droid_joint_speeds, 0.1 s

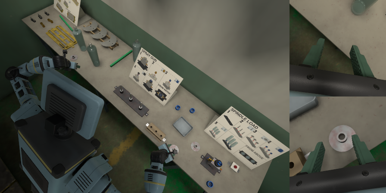R joints 47 86 -22 120 -134 64 64, 519 -503 68, 62 -26 -74, -39 -92 -1, 53. L joints 127 84 -76 125 -108 94 68, 468 456 188, 44 26 -86, 51 -86 0, 50. Torso joints 338. Base. Camera 239 -385 1190, 37 24 -90, 67 -74 7

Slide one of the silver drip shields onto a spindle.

[0.52, -0.01, -0.55, -0.14, 0.00, -0.09, -0.02, 0.52, -0.22, 0.34, -0.16, -0.33, -0.27, -0.63, -0.38, 0.54, -0.021, 0.000, 0.000, 0.00]
